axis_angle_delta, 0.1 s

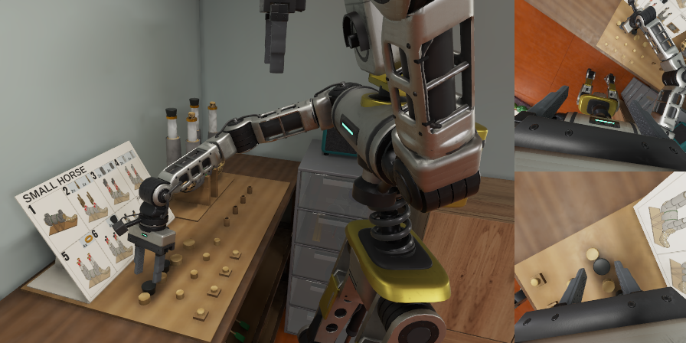R 550 -41 60, 13 21 -97, 84 -54 0, 51. L 274 56 582, 0 0 -100, 0 -100 0, 110. Base. Camera 333 674 648, -6 -92 -40, -100 5 3

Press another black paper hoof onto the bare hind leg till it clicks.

right position: 0.0 0.0 -1.2; gripper: 4.8
base: 0.0 0.0 0.0
